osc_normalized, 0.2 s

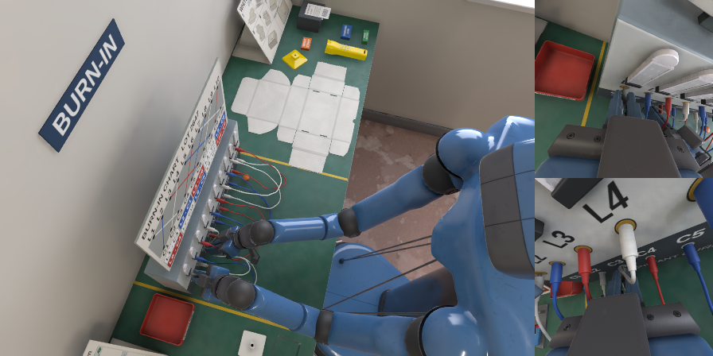R 676 73 842, 70 27 -66, 0 -92 -38, 11. L 675 183 927, 70 -14 -70, 1 -98 21, 11. Base. Camera 437 326 2066, 10 -42 -90, -96 -27 2

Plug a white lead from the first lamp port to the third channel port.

[0.051, 0.003, 0.001, 0.000, 0.000, 0.000, 1.00, 0.042, -0.001, 0.003, 0.000, 0.000, 0.000, 1.00, -0.002, 0.000, 0.000]
